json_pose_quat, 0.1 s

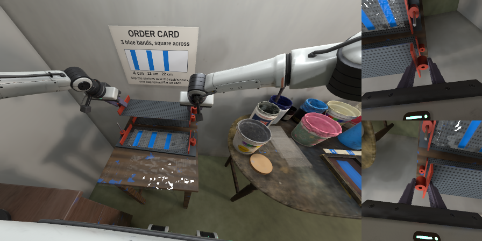R 619 -16 175, 54 -1 -84, 1 100 0, 36. L 621 378 174, 54 0 -84, 0 100 0, 36. Base. Head 6 47. Camera 149 8 590, 68 7 -73, 10 -100 0
{"right": {"position": [0.619, -0.016, 0.175], "rotation": [0.281, 0.002, 0.960, -0.003], "gripper": 0.036}, "left": {"position": [0.621, 0.378, 0.174], "rotation": [0.280, 0.000, 0.960, 0.001], "gripper": 0.036}, "base": [0.000, 0.000, 0.000], "head": [0.098, 0.821]}

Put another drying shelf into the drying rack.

{"right": {"position": [0.571, -0.018, 0.174], "rotation": [0.276, 0.008, 0.961, -0.001], "gripper": 0.026}, "left": {"position": [0.578, 0.376, 0.173], "rotation": [0.275, 0.008, 0.961, -0.002], "gripper": 0.026}, "head": [0.101, 0.820]}
